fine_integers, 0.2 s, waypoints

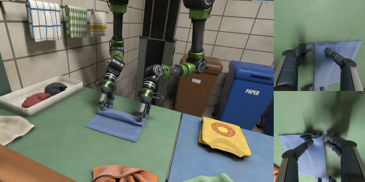R 393 -118 826, 19 0 -98, -98 0 -19, 31, tips 0 -25 145, 12 23 146, -12 24 147. L 386 92 825, 20 0 -98, 98 0 20, 31, tips 0 24 146, 12 -24 147, -12 -24 147. Base. Camera 1011 264 1273, -86 -29 -43, -36 93 8
39253,-11841,82614,-21137,21183,-2027,3144,0,-2503,14544,1151,2348,14643,-1152,2354,14689,38561,9214,82549,21125,21175,2076,3084,0,2431,14560,1152,-2372,14688,-1152,-2356,14675,0,0,0

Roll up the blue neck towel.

39286,-11843,82529,-21154,21196,-2000,2988,0,-2295,14545,1152,2154,14640,-1151,2111,14686,38538,9219,82383,21163,21196,2035,3007,0,2282,14556,1151,-2128,14685,-1152,-2112,14672,23,1,0
